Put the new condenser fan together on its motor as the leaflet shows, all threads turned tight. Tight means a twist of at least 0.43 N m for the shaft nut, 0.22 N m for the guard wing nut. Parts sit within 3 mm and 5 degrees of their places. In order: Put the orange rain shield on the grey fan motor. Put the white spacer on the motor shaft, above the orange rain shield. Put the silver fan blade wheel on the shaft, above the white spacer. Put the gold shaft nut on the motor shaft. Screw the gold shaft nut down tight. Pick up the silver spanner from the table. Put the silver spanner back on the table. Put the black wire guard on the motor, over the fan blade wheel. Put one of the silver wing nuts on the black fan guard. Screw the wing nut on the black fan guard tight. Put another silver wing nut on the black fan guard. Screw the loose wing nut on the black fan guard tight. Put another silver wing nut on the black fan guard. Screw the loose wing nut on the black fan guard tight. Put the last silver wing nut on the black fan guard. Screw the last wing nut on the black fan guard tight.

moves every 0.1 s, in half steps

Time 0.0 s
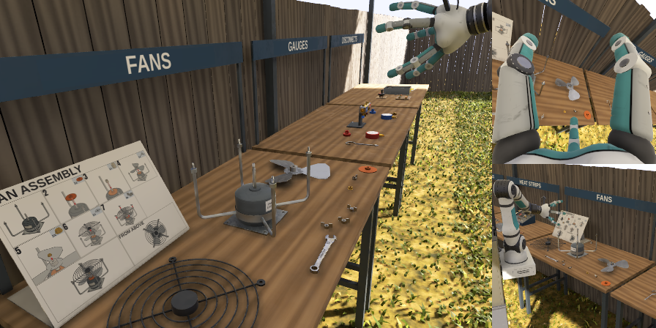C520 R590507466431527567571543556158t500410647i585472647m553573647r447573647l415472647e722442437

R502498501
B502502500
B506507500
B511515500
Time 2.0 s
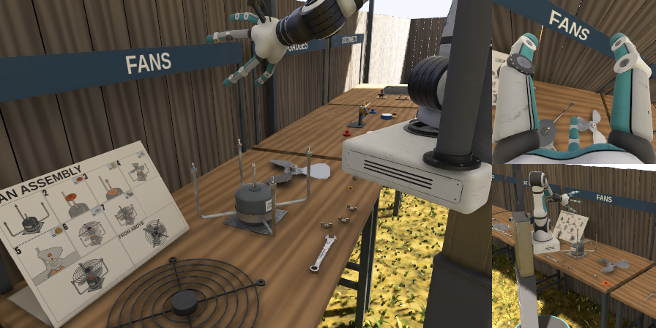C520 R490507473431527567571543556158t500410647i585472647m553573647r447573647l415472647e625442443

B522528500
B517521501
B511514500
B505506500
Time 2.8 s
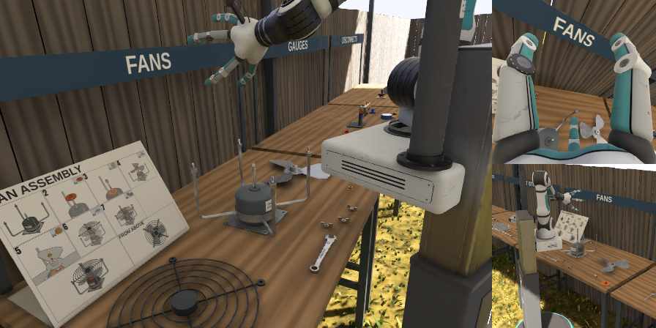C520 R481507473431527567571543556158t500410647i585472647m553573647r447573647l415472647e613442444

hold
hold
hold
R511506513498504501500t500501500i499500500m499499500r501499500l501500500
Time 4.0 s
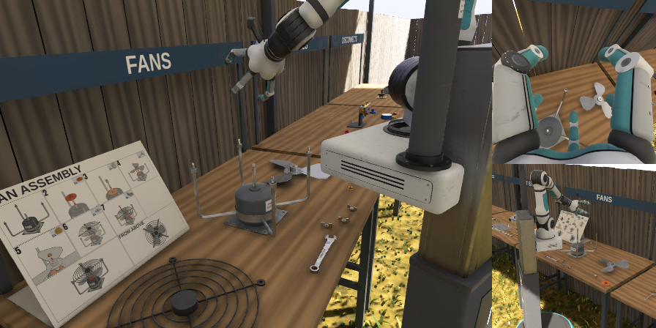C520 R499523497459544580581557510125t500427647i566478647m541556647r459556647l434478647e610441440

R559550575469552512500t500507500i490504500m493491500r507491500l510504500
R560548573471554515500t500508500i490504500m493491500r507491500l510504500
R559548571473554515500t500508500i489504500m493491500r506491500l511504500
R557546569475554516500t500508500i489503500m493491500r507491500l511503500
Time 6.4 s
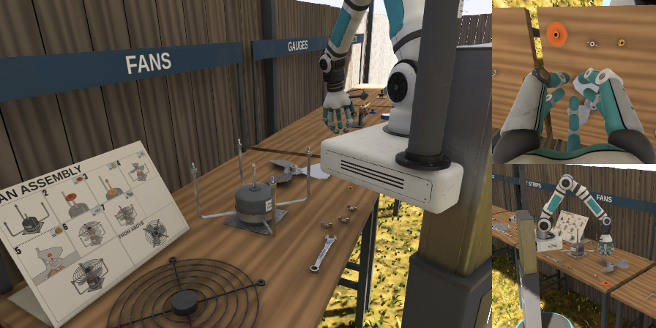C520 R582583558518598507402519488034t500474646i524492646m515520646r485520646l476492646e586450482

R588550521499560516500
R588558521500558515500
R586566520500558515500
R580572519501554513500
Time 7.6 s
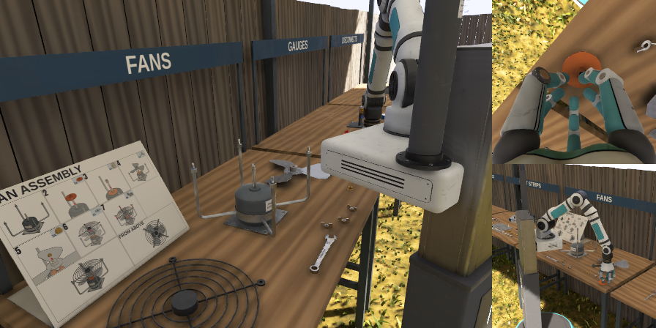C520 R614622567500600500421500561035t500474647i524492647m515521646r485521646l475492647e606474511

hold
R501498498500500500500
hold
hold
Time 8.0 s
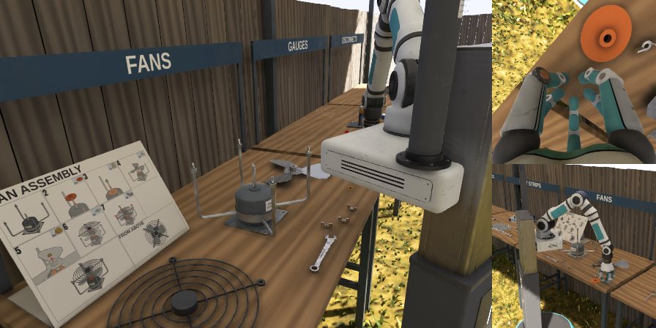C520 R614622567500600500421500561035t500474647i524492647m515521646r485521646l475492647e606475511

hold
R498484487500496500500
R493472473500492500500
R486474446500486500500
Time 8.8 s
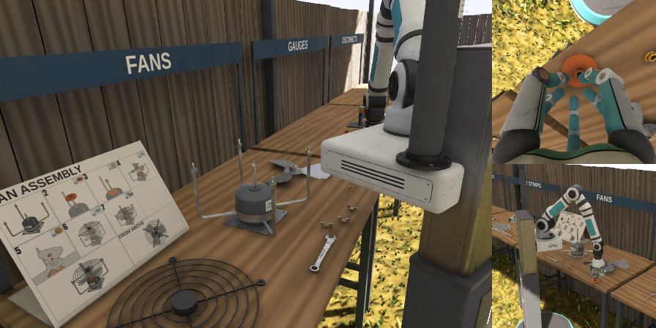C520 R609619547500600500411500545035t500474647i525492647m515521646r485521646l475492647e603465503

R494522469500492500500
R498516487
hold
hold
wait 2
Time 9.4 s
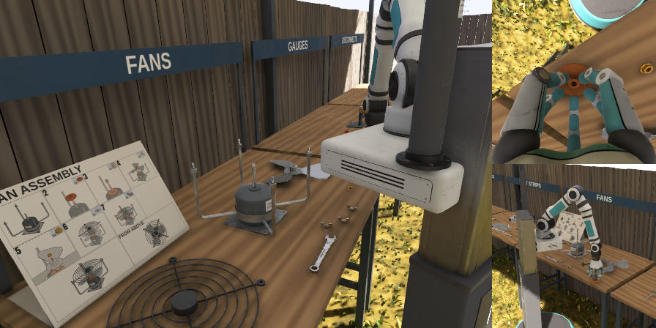C520 R609622545500600500410500543035t500474647i525492647m515521646r485521646l475492647e603466504

hold
R503498497
hold
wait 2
R499504498
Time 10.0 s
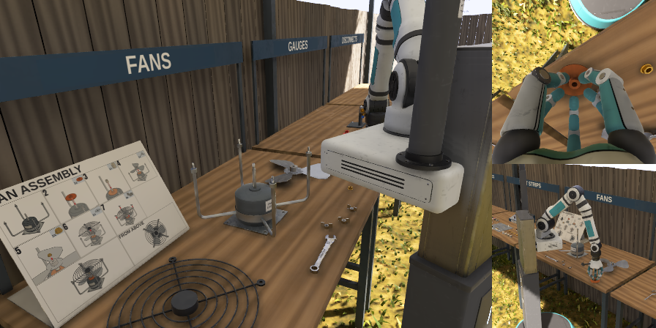C520 R609622545500600500410500543035t500474647i525492647m515521646r485521646l475492647e603466504

R499512498
R499516498
R501514498t500502500i498501500m499499500r501499500l502501500
R501508498t500505500i495502500m497496500r503496500l505502500
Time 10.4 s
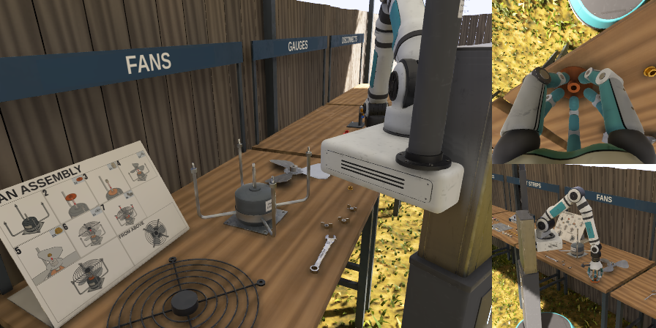C520 R609625544500600500410500543035t500474647i524492647m515521646r485521646l476492647e603468506

R500504500
Rt500505500i495501500m497496500r503496500l505502500
R501500498t500505500i495501500m497496500r503496500l505501500
Rt500505500i495501500m497496500r503496500l505501500
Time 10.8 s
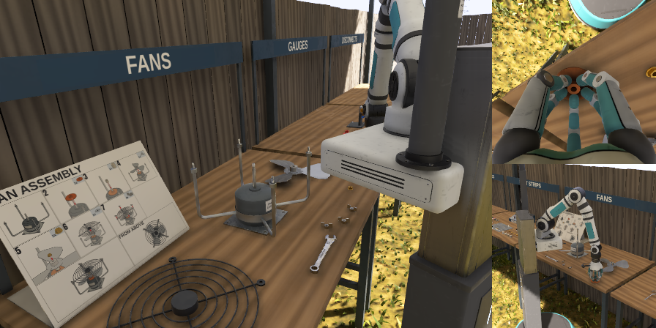C520 R609626545500600500410500543024t500481647i519494647m512516647r488516647l481494647e604469506

Rt500502499i496501498m498497498r502497498l504501498
Rt500507497i490503495m494492495r506492495l510503495
Rt500511494i485505491m491487491r509487491l515505491
Rt500511494i485505491m490487491r509487491l516505491
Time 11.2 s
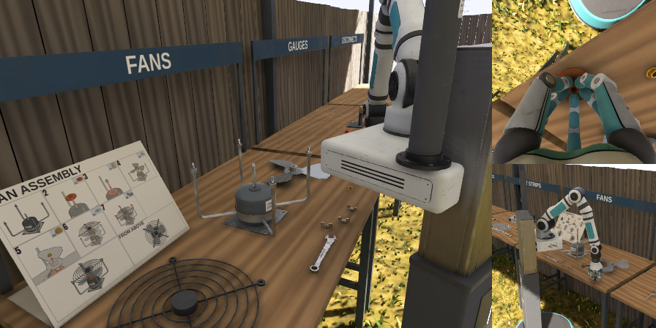C520 R609626544500600500410500543017t500484646i515495646m510514646r491514645l485495646e604469507

Rt500511494m491487491r509487491l516505491
Rr508487492l515505491
hold
hold
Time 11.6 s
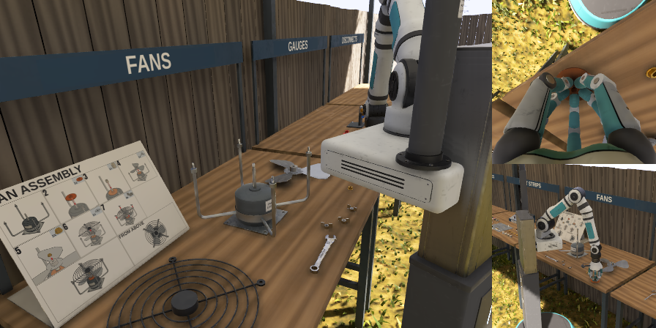C520 R609626544500600500410500543016t500484646i514495645m509513645r491513645l485495646e604469507

R501480498
R501460498
R501438498
R499420496
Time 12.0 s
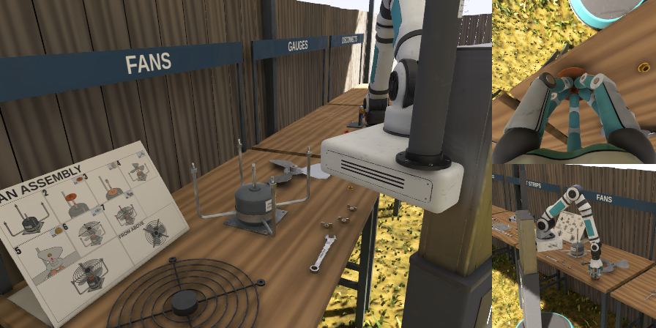C520 R609619544500600500410500543016t500484646i514495645m509513645r491513645l485495646e603464502

R499404498t500510494m493487492r507487492
R497394497
R491392493
R483394487
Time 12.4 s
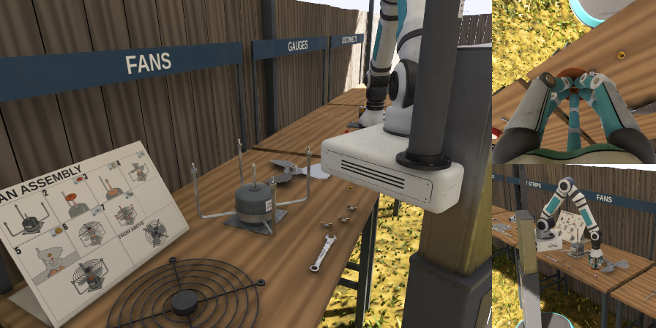C520 R608600544500600501410500543016t500484646i514495645m510513645r491513645l485495646e600451485

R469400479t500511494m492487492l515506491
R454406472
R438422461498500501500
R425438456
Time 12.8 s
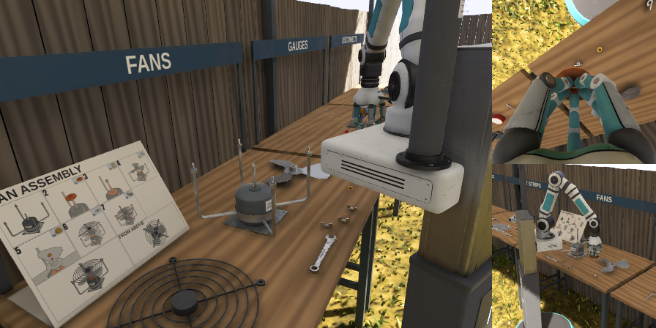C520 R598578538500600500410500543016t500484646i514495645m510513646r491513645l485495646e596443466

R417458449
R412472445
R408486444
R408494444
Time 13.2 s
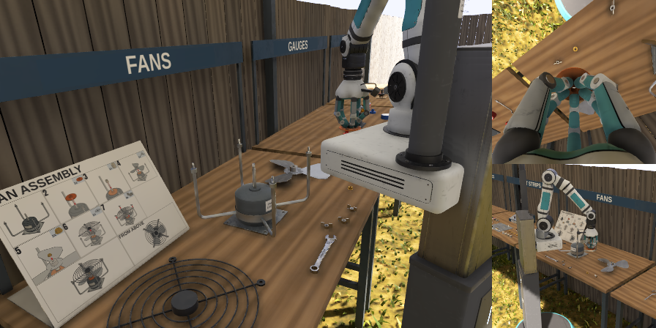C520 R580571527501600500410500543016t500484646i514495645m510513646r491513645l485495646e593440452

R408500444i486506491m491487491r507486491
R406502444
R406502444
R406500444
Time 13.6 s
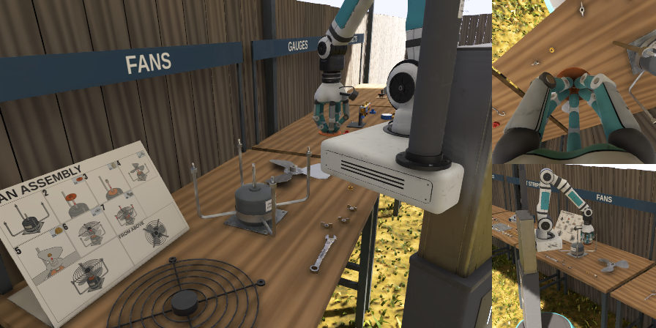C520 R560571515501600500410501543016t500484646i514495645m509513645r491513645l485495646e592440447

R406500444
R406500444
R406500444
R405500446
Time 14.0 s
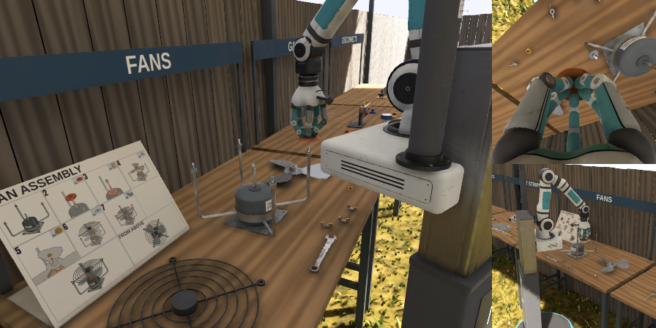C520 R542571505501600500410501543016t500484646i514495645m509513645r491513645l485495646e590440447

R408502444
R408502444m492486491l516505490
R406502444
R405504446
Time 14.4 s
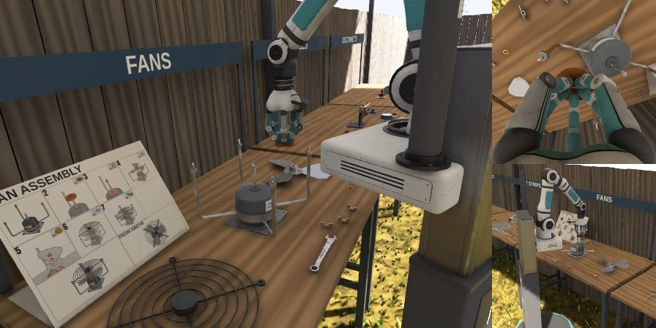C520 R519571491501600500410500543016t500484646i514495645m509513645r491513645l485495646e583441449

R409510447
R414514450
R431518459
R449520469m493486491l515507491
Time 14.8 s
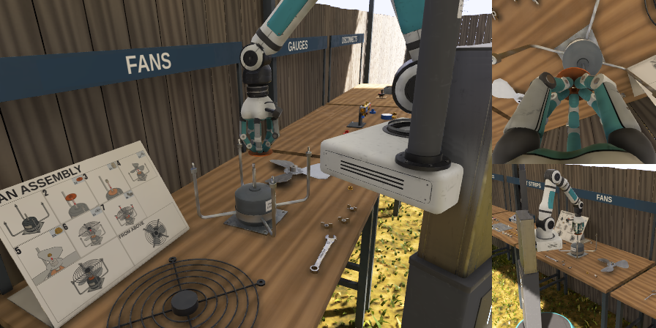C520 R502574481501600500410500543016t500484646i514495645m509513645r490513645l485495646e572443451

R472520482
R490518493
hold
R502502501
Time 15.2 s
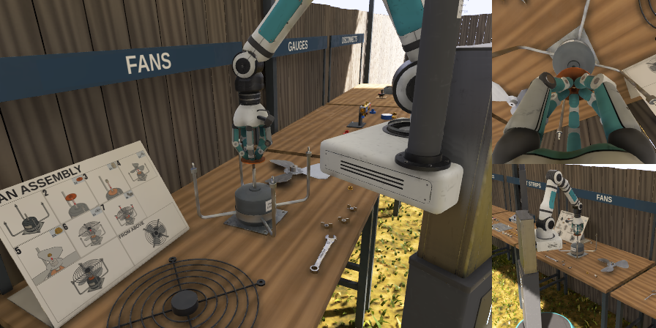C520 R497577478500600500410500543016t500484646i514495645m510513645r491513645l485495646e567445452

hold
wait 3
R504498501
Rt500512493i486504492m492486491r507486492l516506490
hold
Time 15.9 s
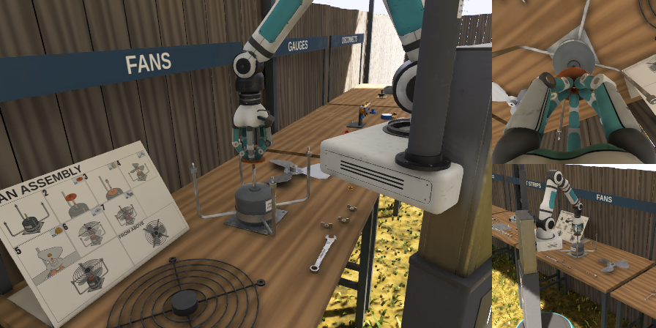C520 R497577479500600500410500543016t500484646i514495645m510513645r491513645l485495646e567445452

hold
R504500499
R504506499
R504510501
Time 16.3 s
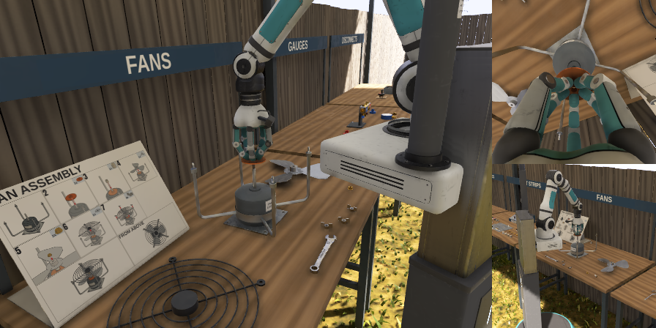C520 R498578479500600500410500543016t500484646i514495645m510513645r491513646l485495646e567445452

R502510501
R502510501
R502510499
R504510499
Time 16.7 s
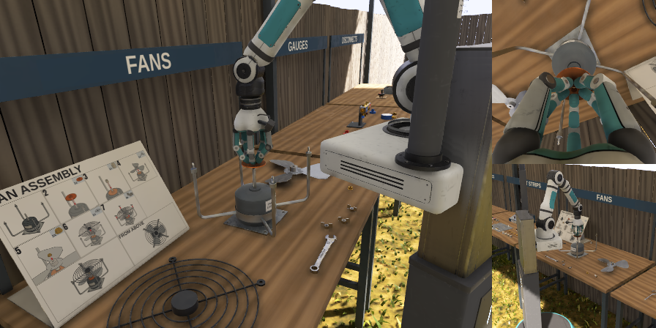C520 R498581479500600500410500543016t500484646i514495645m510513645r491513646l485495646e565446453

R504508499
R502510501
R502510501
R502510501
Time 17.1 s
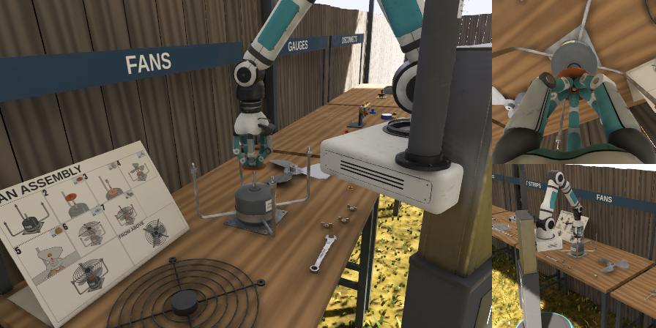C520 R498583479500600500410500543016t500484646i514495645m510513645r491513646l485495646e563446454

R504508499
R504508499
hold
hold
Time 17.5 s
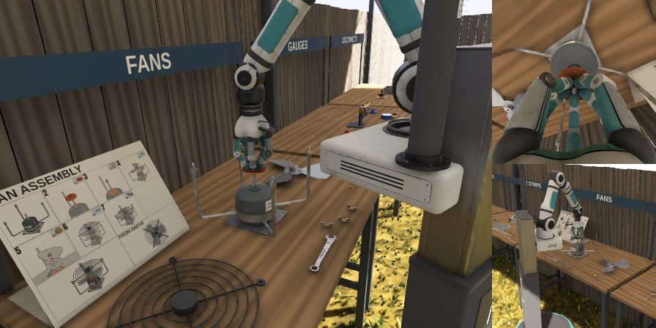C520 R498585479500600500410500543016t500484646i514495645m510513645r491513646l485495646e562447454

hold
R502510499
R502524499i487506492m492487491l516505490
R502536501
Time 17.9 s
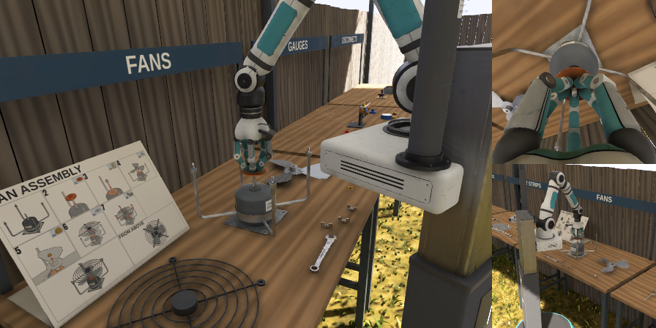C520 R498588479500600500410500543016t500484646i514495645m510513645r491513646l485495646e560448455

R504542501
R504542501
R504538499
R502528499
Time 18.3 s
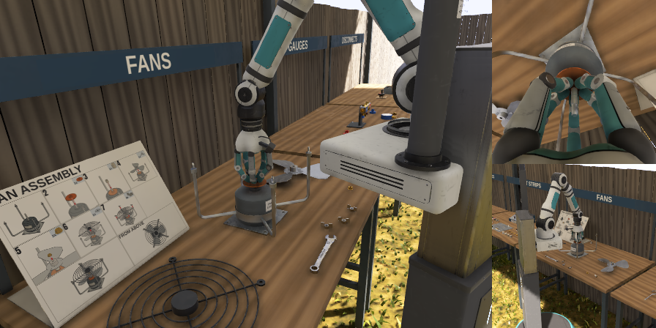C520 R498597479500600500410500543016t500484645i515496645m510513645r490513646l485495646e554451457

R502520499
R502512501i486504492m492486491r508486491l515507490
R502506501
hold
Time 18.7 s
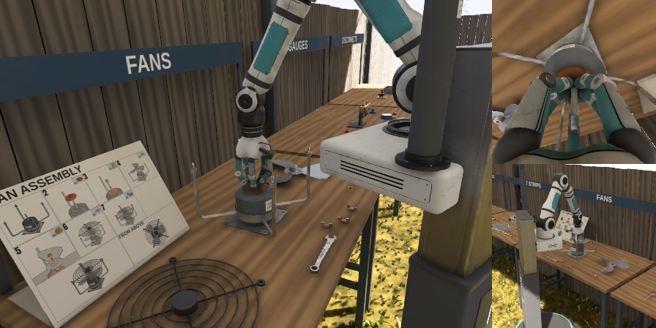C520 R498600479500600500410500543016t500484645i515495645m510513645r490513646l485495645e551453458

R504500499
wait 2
Rt500506497i493502496m496493496r504493496l508503496
Rt500500501i499500500m500499500r500499500l501500500
Rt500499500i501500500m500501500r500501500l499500500
Rr499500500
Rt500499499i501500499m500500499r499500499l499500499
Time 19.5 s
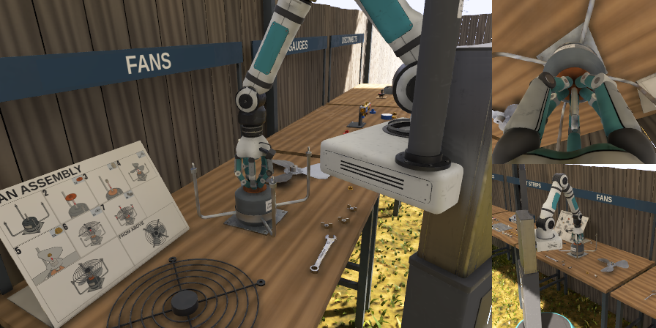C520 R498600479500600500410500543019t500483646i516495646m510515646r490515646l484495646e551453458

Rt500499500m501501500r499501500
Rt500497500i503499500m502502500r498502500l497499500
Rt500496500m502503500r498503500l497499500
Rt500496500i502499500m502503500r497503500
Rt500497500m502502500l499500500
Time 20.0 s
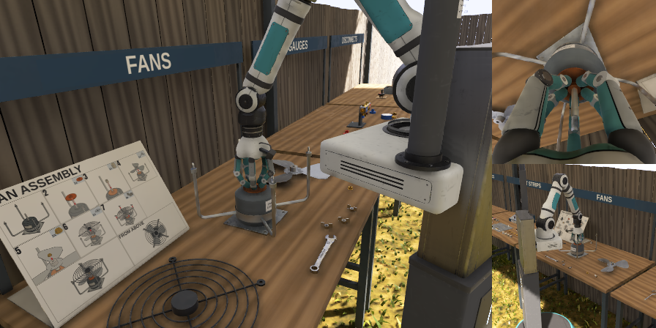C520 R498600479500600500410500543026t500479645i519494645m512517645r488517645l481494645e551453458

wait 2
R502498499t500498501i501500501m501501501r499501501l499500501
Rt500502500i496501499m498497499r502497499l504501499
R502486501t500502500i497501499l503501499
R502470501500498500500t500501500i500500499m499499500r501499500l500500499
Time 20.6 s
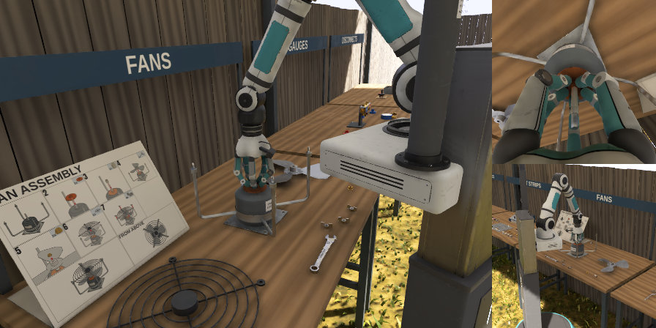C520 R498598479500600500410500543023t500480645i517495645m511516645r489515645l484495645e552453458

R502446501t500497501i505498501m502503501r498503501l495498501
R504426499500496500500t500496501i507498502m503504502r497504502l493498502
R502412499500494500500
R500406500500494500500
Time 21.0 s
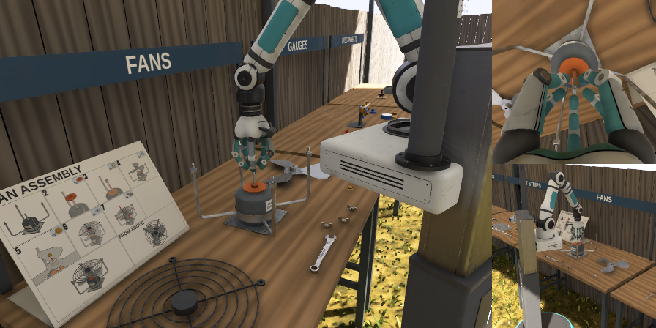C520 R498583479500600500408500540031t500476646i523493646m514519646r486519646l478493646e562447454

R489418503500492500500
R473438509500492500500
R450464515500494500500
R425484522500492500500
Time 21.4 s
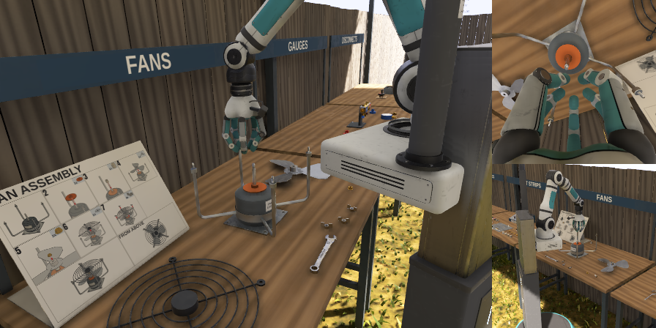C520 R490571481500600500406500535032t500476646i523493646m514519647r486519647l477493646e566445452

R409496528501490498500
R400498529500488500500
R398498529499488502500
R398498529499488502500
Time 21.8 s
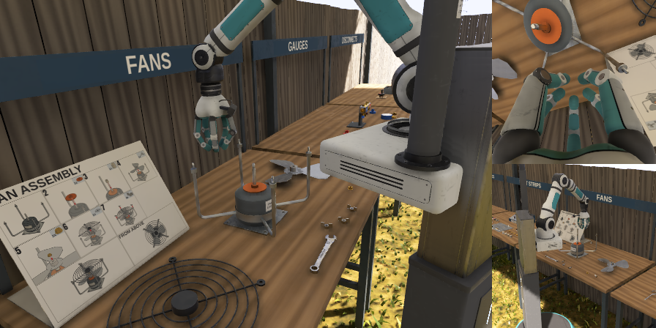C520 R468571487500600500404501527032t500476646i523493646m514519647r486519647l477493646e551453457

R397500531500488500500
R396502530502488501500
R396506528501488502500
R398512529501488502500
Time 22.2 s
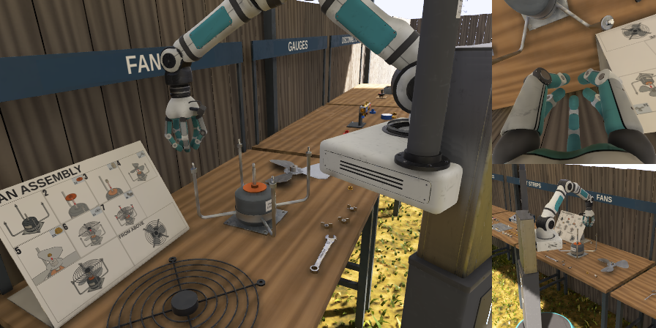C520 R445572494501600500402501518032t500476646i523493646m514519647r486519647l477493646e535466462

R404524529499488502500
R412538525499488502500
R432554520501490502500
R457570511501490502500
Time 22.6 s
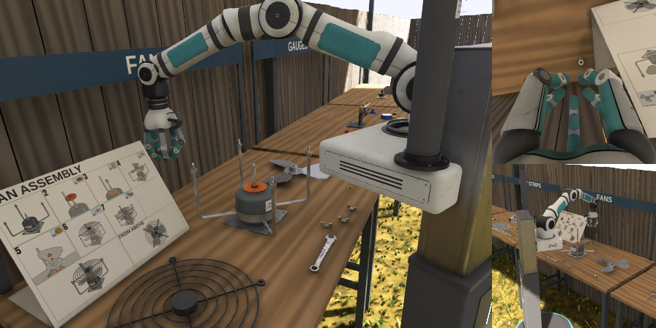C520 R428583499501600500400501510032t500476646i523493646m514519647r486519647l477493646e521487467

R480584505501490502500
R496598501501492502500
R497604497499492502500
R493604490499494502500
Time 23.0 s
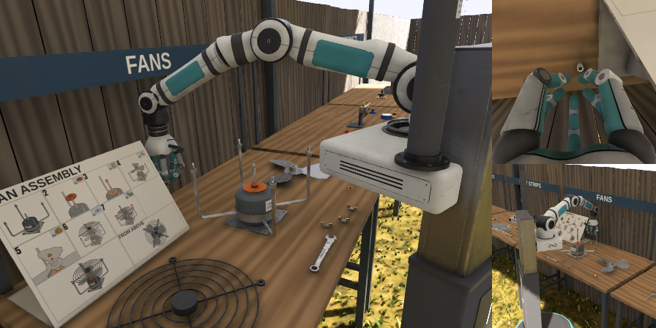C520 R425604499501600500400501503032t500476646i523493646m514519647r486519647l477493646e515500468

R489592487499496502500
R492576485
R493554490
R496534493
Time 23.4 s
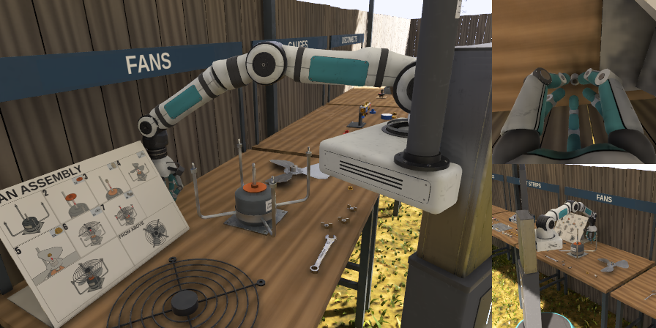C520 R423619496501600499400501502032t500476646i523493646m514519647r486519647l477493646e512513468

R499518496
hold
hold
hold
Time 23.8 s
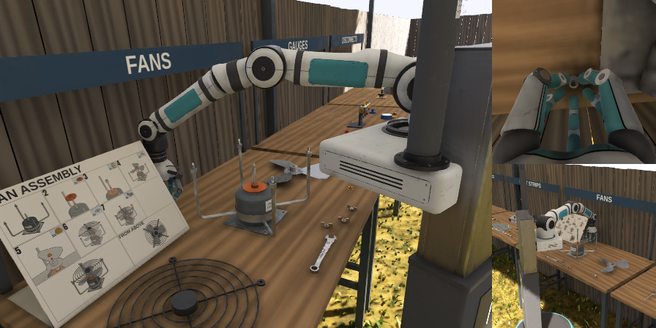C520 R422621496500600500400500502032t500476646i523493646m514519647r486519647l477493646e511515468

hold
hold
R502496499
hold
hold
R504496499
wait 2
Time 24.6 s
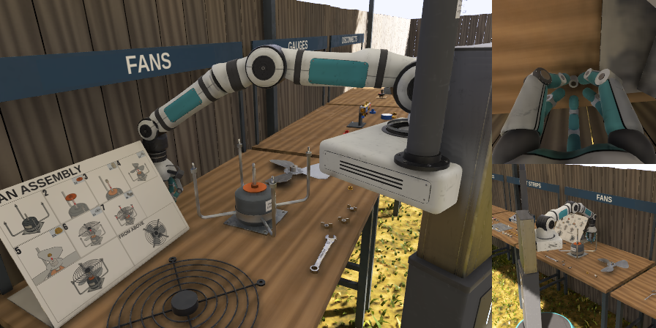C520 R422621496500600500400500502032t500476646i523493646m514519647r486519647l477493646e511515468

R504504499
R504512499502500501500
R504518499
R504518499t500501500i499500500m499499500r501499500l501500500
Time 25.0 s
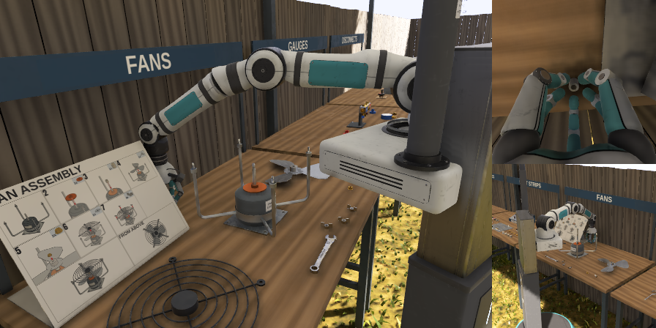C520 R423624496500600500400500502032t500476646i523493646m514519647r486519647l477493646e511516468

R504514499t500505500i495501500m497496500r503496500l505501500
R504508499t500508500i492503500l508502500
R502502499t500504500i495502500m497496500r503496500l505501500
Rt500504500i495502500m497496500r503496500l505502500
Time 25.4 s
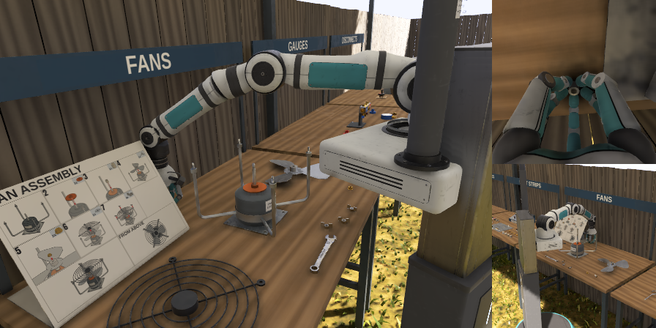C520 R423626496500600500400500502021t500482646i517495647m511515647r489515647l483494647e511518468

Rt500501500i498501499m499498499r501498499l502501499
Rt500505498i493502497m496494497r504495497l507502497
Rt500502500i498501500m498498500r502498500l502501500
Rt500502499i497501499m498498499r502498499l503501499
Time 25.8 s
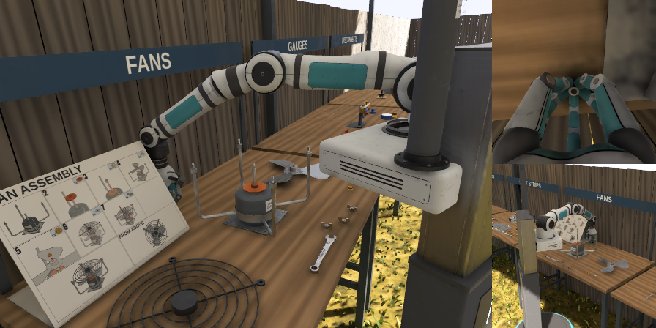C520 R423626496500600500400500502016t500484646i515495646m509513646r491513646l485495646e511518468

Rt500505498i492502496m495494496r505493496l508503496
Rt500509494i486504491m492488491r508488491l514504491
Rt500509495r508488492
Rm493490493
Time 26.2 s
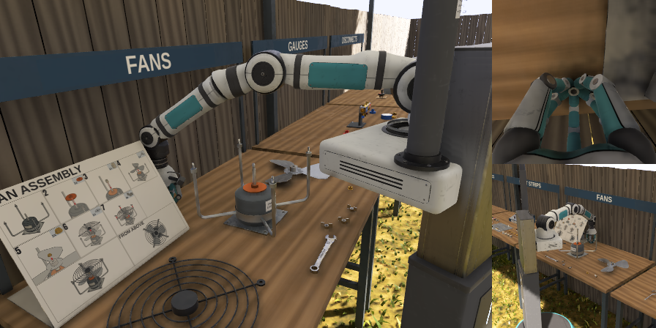C520 R423626496500600500400500502012t500485645i513495645m508511645r492512645l487496645e511518468

Ri488505493
R504494501
R508478502
R513458504
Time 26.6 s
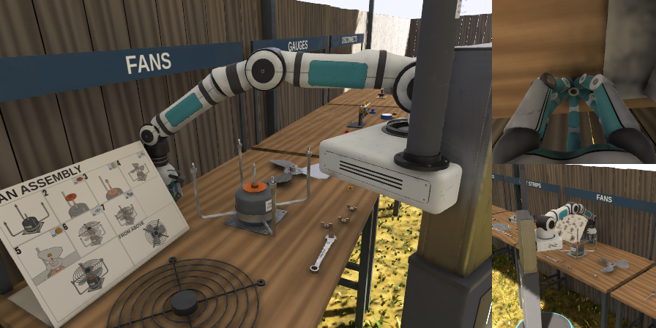C520 R423623496500600500400500502012t500485645i513496645m508511645r492512645l487495645e511517468

R519432506500502500500
R523412509500504500500
R521396508500508500500
R515388504500510500500
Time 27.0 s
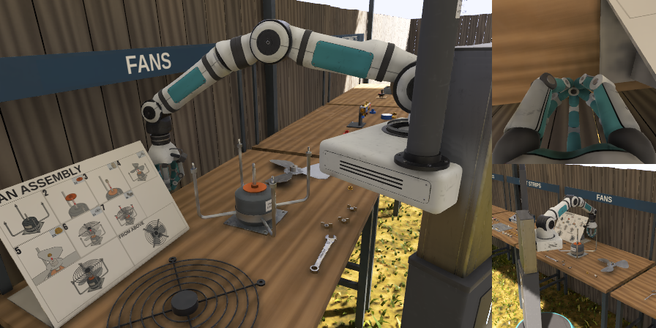C520 R427604498500600501400500506012t500485645i513496645m508511645r492512645l487495645e515501468

R510384503498512499500
R508386500498512499500
R523396494500512500500
R543408487500512500500
